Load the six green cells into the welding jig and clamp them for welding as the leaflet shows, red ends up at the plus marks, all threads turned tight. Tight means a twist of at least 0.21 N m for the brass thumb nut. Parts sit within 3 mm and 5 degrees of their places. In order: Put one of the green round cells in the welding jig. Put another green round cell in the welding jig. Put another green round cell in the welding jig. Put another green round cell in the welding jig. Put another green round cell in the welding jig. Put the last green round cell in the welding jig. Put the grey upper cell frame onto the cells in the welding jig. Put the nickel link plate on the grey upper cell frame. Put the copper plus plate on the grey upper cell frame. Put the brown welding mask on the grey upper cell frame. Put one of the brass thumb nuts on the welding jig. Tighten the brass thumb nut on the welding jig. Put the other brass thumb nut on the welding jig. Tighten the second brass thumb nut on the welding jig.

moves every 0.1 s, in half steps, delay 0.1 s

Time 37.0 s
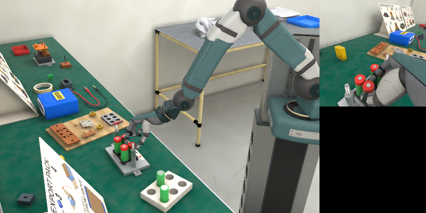C529 R478677501461578450421500562018t515523624i516570626m507544564e569563513

R500480500m500500506
R502462499502498499500m499500506
R507450492509492500500
R510446484516484501500t500499500i500501500
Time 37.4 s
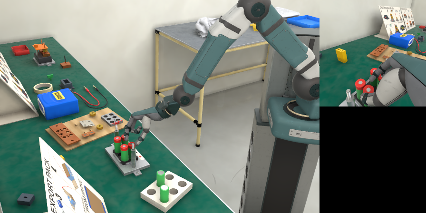C529 R479671500462578451420499561019t515523624i516570626m506543572e572560513

R513458477522478500500m500500501
R514476475525474500500i499501500
R513488473525474500500
R515496472525474500500
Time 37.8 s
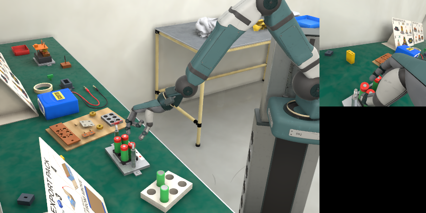C529 R482664496469586459411490545020t515523624i515571626m506543574e579554512

R515498472526474502500
R515498472526474502500
R517498471526474502500
R517500473524474503500t500499501i500501500
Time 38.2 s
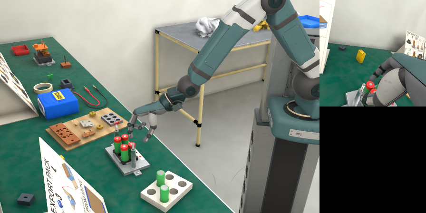C529 R485663491475592471405482524020t515522624i515571626m506543574e581553510

R515498472524474503500
R515498472524472503500t500499500
R517500473524472503500
R517500473524474503500
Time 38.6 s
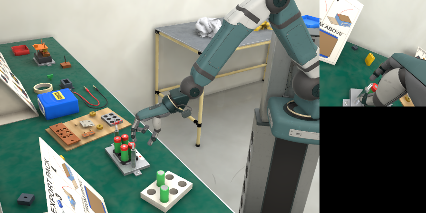C529 R489663486477596484403477500021t515521625i515572626m506543574e583552508

R516500474524474503500
R517500471524472503500t500499500
R517500471523472506500
R517498473523474506500
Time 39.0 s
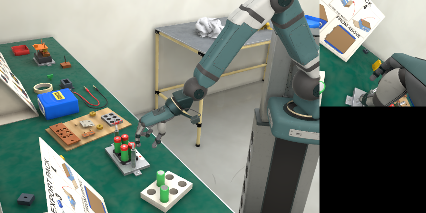C529 R492663481477597497406477475022t515521624i515572626m506543574e585551506

R517500473522474504500
R517500473523472506500i500501500
R517502473523472506500
R518502475523472506500
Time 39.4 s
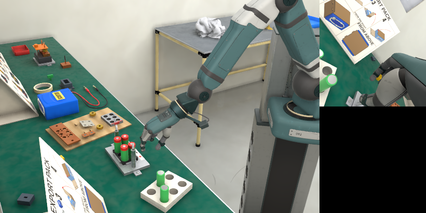C529 R496663476471595509415479453022t515521624i515573626m506543574e587550504

R518500475523472506500
R517500476522472507500
R517500473522472507500
R518500475522472507500t500499500i500501500
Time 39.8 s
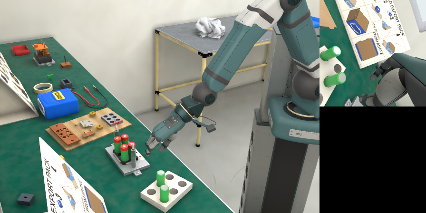C529 R499663471464591519427485433023t515521624i515573626m506543574e589550502

R518502475522472507500
R518504475522472507500
R518512475523472509500
R518522477520474508500
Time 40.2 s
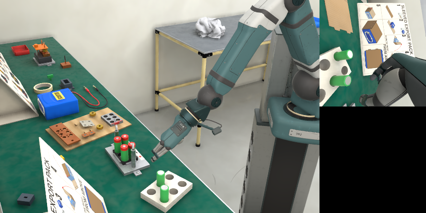C529 R502664466454585526444494417024t515520624i515574626m506543574e590549500

R512534485513484504500
R505538493505492502500
R502526499
R502508499
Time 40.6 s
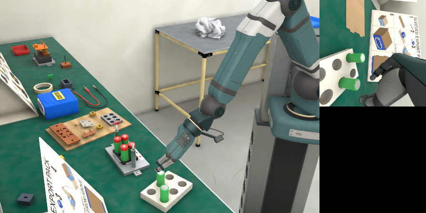C529 R504671464448581528453500412024t515520624i515574626m506543574e587552496

hold
hold
R498514501i500499500
R498530501t500501500i500498500
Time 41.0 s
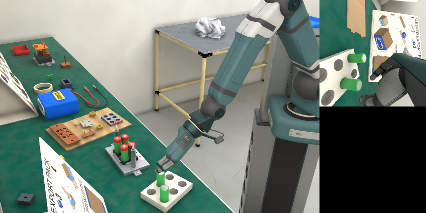C529 R504671464448581527453500412024t515520624i515574626m506543574e586552496

R498536501t500505499i500494499m500500499
R500532500t500501500i500499500m500500501
R500520500m500500501
hold
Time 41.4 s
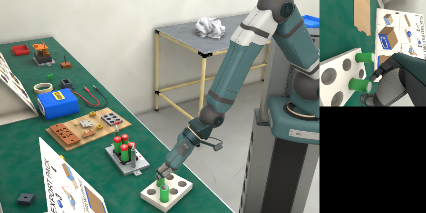C529 R504678464448581528453500412020t515522624i515571625m506543574e581556494

hold
Rt500504500i500494500
hold
Rt500504500i500494500
Rt500504500i500495499
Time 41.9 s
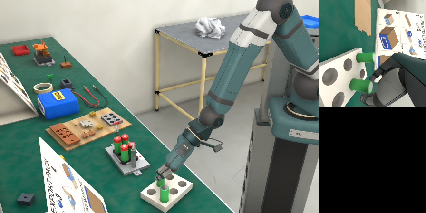C529 R504679464448581528453500412017t515524624i516569626m506543575e581556494

hold
Rt500504500i500497500
Rt500501500i500498500
Rt501507498i501492498m500500498
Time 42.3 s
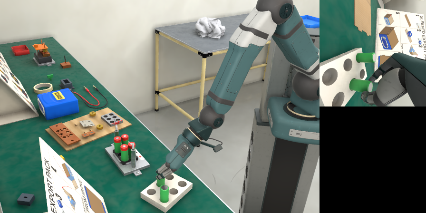C529 R504679464448581528453500412012t515527624i515565625m506543575e581556494

Rt501512496i502486495m500500497
Rt501514496i502485495m500500497
Rt501515496m500500497
Rm500500497
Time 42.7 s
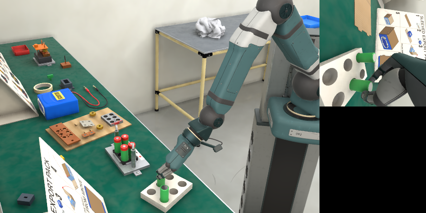C529 R504679464448581528453500412010t515528624i516563625m506543572e581556494

Rm500500497
Ri502486496m500500497
hold
R500496500m500500497
R500480500
R500460500m500500497
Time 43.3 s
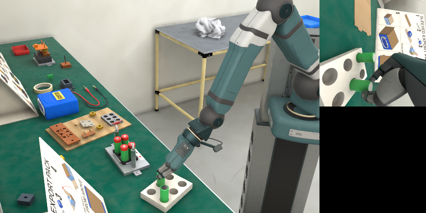C529 R504678464448581528453500412010t515528624i516563625m506543567e581556494

R501438502
R501420502500500500500
R497412504m500501498
R493412508500502500500
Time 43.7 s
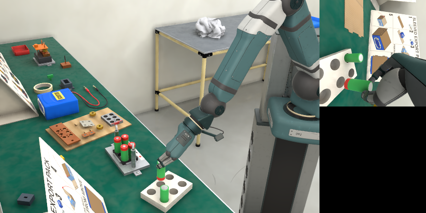C529 R504666464448581528453500412010t515528624i516563625m506543564e590550498

R475422526500508500500
R454438546500514500500
R436466563500518500500
R428486574500518500500
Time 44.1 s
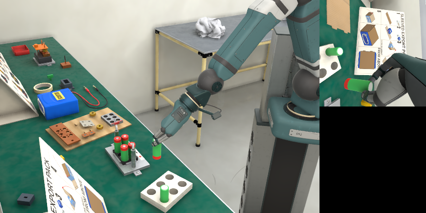C529 R499649469450581530449500414011t515528624i516563625m506544563e598545503

R424498580500520500500
R424500583500520500500
R424500583501518502500
R426504579501516502500
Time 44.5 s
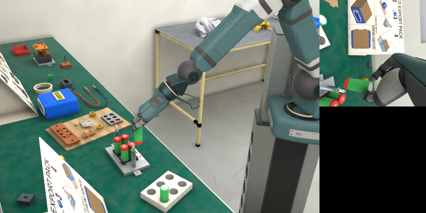C529 R483648486455581537437500423011t515528624i516563625m506544563e590548506

R437522569501514502500
R450542555501510502500
R472548533501506502500
R493542513
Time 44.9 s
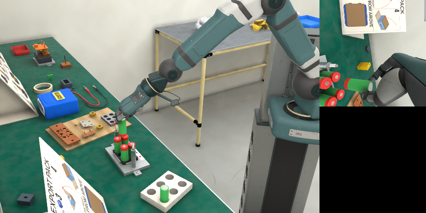C529 R470652500459581542429500430011t515528624i516563625m506544563e579554509

R502524504
hold
R500502500
hold
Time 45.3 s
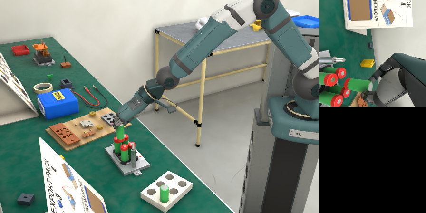C529 R469658502459581542428500430011t515528624i516563625m506544563e576557509

hold
R500506500501500497500
R499516498
R499532498501500497500
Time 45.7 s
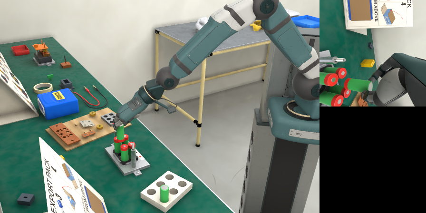C529 R469659502459581542428500430011t515528624i516563625m506544563e576557509

R500546500
R500552500
R500550500
R500530500
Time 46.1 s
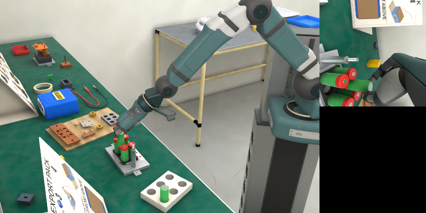C529 R468668502460581542428502430011t515528624i516563625m506544563e571561509

hold
hold
hold
R501504497
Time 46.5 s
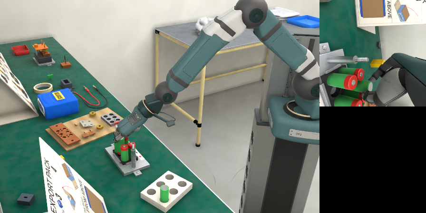C529 R468672502460581542428501430011t515528624i516563625m506544563e569563508

R502510499498502501500
R502512499
R500510500
R500512500
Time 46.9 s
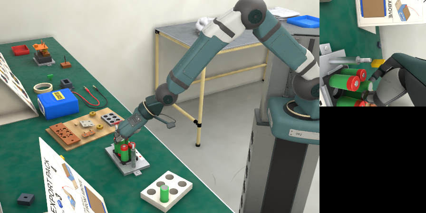C529 R469674501460582542428501431011t515528624i516563625m506544563e568564508

R500514500
hold
R502502499
R502500499
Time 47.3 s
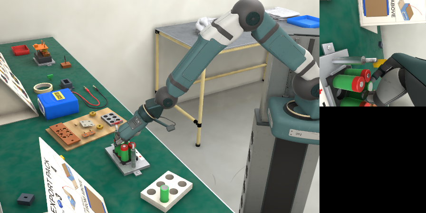C529 R468676501460582542428500431011t515528624i516563625m506544563e567565508

hold
Rt501511497i502489497
Rt500504499i500496499
Rt500499500i500501500
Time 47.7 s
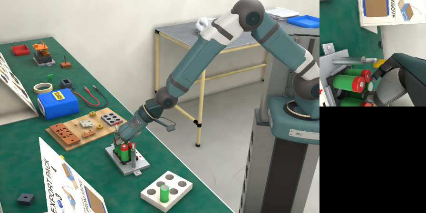C529 R469676501460582542428500431011t515528624i516564625m506544563e567565508

Rt500497500i500503500
Rt500496500i500504500
hold
Ri500503500m500499502
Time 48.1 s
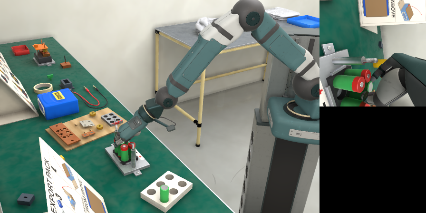C529 R469676501460582542428500431015t515525624i516567625m506544563e567565508

Ri500502500m500499506
R500498500i500502500m500499509
R500482500m500499507
R501464497t500499500m500500505
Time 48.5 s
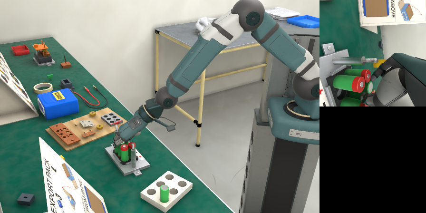C529 R469676501460582542428500431018t515524624i515570625m506543568e567565508

R510444488495502498500
R520436474488506495500i499501500
R533454451480510492500m500501502
R545480434476512488500t501499500i500501500
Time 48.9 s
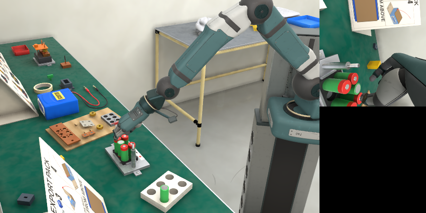C529 R471665499462584539427499432019t515523624i515571625m506543573e573559508

R550496427472514485500
R551498424472516485500t500498500i500501500
R552498423472516485500
R554498422474516484500i500501500
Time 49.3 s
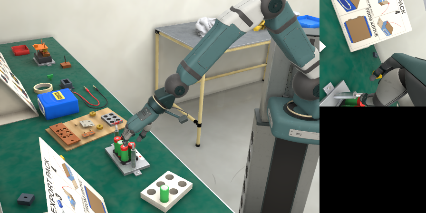C529 R482663483474593525419493441021t515522624i515572625m506544574e580555504

R555500419475516482500
R552500419475516482500t500499501i500501500
R554500418475516482500
R556500417476516481500t500499500i500501500
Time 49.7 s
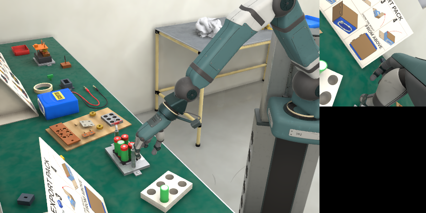C529 R494663466488599508412493453023t515521624i515573625m506544574e584552500

R552510423479516482500
R546524433483514484500
R528534458490508489500
R510536481
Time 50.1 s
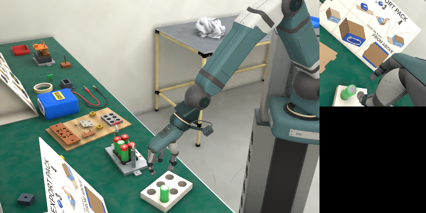C529 R505666450501600493407499464024t515520624i515574625m506544574e587552495

R502524495
hold
R502500499
hold
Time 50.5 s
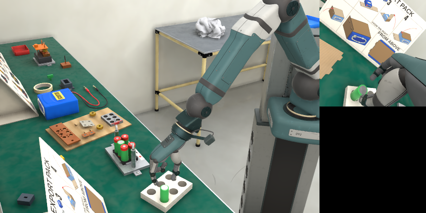C529 R506671447503600492406500465024t515520624i515574625m506544574e584554492

R500502500t500501500i500499500
R500514500
R500528500
R500534500t500505499i500495499m500500499
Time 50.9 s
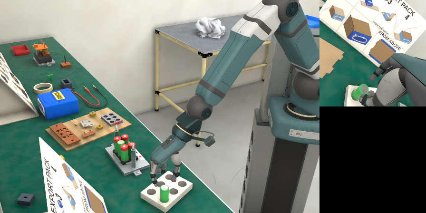C529 R506673447503600492406500465023t515520624i515573625m506544574e584555492

R500532500t500499500i500499500m499500500
R500520500t500504500i500496500m500500499
R500506500t500499501i500502501m500500501
Ri500501500
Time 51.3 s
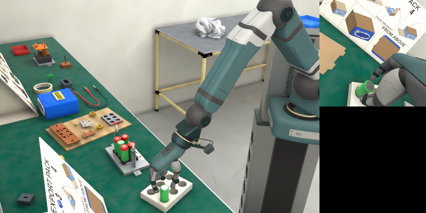C529 R506678447503600492406500465020t515523624i515571625m506544574e580558490

Rt500504500i500495500
Rt500505500
Rt500505500
Rt500504500i500495500
Rt500501500i500498500
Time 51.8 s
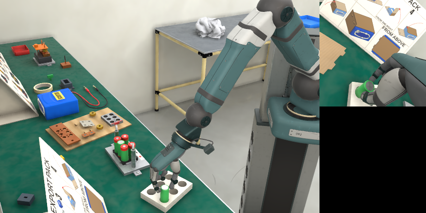C529 R506678447503600492406500465014t515526624i515567626m506544575e580558490

Rt501506498i501493498m500500498
Rt501512497i502487496m500500497
Rt501515496i502485495
Rm500500497
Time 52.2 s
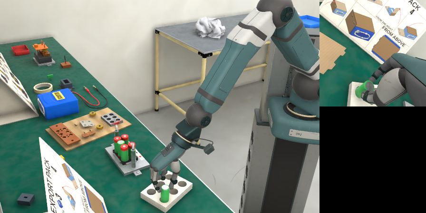C529 R506678447503600492406500465011t515528624i516564625m506544573e580558490

Rt501515496i502485496m500500497
Rm500500497
Rm500500497
hold
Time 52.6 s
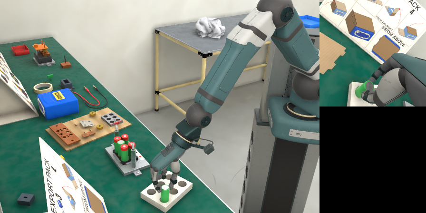C529 R506678447503600492406500465011t515528624i516563625m506544569e580558490

R500496500t501513497i501488496m500500497
R500480500t501512497i501489496m500500497
R500460500t501511497i501490497m500500497
R500436500t501510497i501491497m500500497
